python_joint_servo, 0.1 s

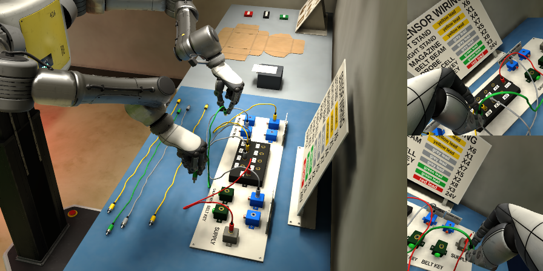R joints 88 67 -96 104 -128 54 -93, 672 -254 199, 11 3 -99, 98 -19 10, 1, tips 17 39 135, 18 63 136, 7 49 68, -11 46 60. L joints 72 48 -76 107 51 -65 72, 689 79 200, -8 -5 -100, -97 22 7, 1, tips 16 -38 135, 18 -61 137, 7 -48 68, -11 -46 61. Torso joints 819. Base. Camera 908 -1108 926, -20 80 -57, 97 24 1
right.servo_j([1.543, 1.166, -1.673, 1.809, -2.242, 0.949, -1.628])
right.gripper.move(0.001)
right.move_thumb(0.017, 0.039, 0.135)
right.move_index(0.018, 0.063, 0.136)
right.move_middle(0.007, 0.049, 0.068)
right.move_ring(-0.011, 0.046, 0.060)
left.servo_j([1.265, 0.835, -1.333, 1.874, 0.895, -1.129, 1.249])
left.gripper.move(0.001)
left.move_thumb(0.016, -0.038, 0.135)
left.move_index(0.018, -0.061, 0.137)
left.move_middle(0.007, -0.048, 0.068)
left.move_ring(-0.011, -0.046, 0.061)
torso.move(0.819)
base.move(0.000, 0.000, 0.000)

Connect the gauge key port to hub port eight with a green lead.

right.servo_j([1.497, 1.123, -1.622, 1.753, -2.246, 0.872, -1.530])
right.gripper.move(0.000)
right.move_thumb(0.018, 0.053, 0.131)
right.move_index(0.020, 0.050, 0.132)
right.move_ring(-0.011, 0.046, 0.061)
left.servo_j([1.226, 0.798, -1.280, 1.761, 0.960, -0.970, 1.180])
left.gripper.move(0.000)
left.move_thumb(0.018, -0.053, 0.130)
left.move_index(0.020, -0.045, 0.131)
